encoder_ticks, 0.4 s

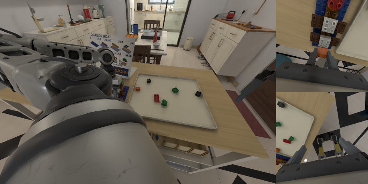R joints 111 9 -88 86 -69 96 -102, 402 26 263, 0 0 -100, 0 -100 0, 110. L joints 76 135 -93 137 97 -81 53, 112 423 86, -12 -17 -98, 80 -60 1, 31. Torso joints 371. Base. Head 62 44. Camera 78 71 447, 34 63 -70, 88 -47 0
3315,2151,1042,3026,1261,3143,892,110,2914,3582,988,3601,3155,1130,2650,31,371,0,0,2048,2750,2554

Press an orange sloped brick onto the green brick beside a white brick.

3315,2146,1042,3020,1261,3144,890,110,2909,3569,954,3594,3132,1159,2651,0,370,0,0,2048,2748,2553
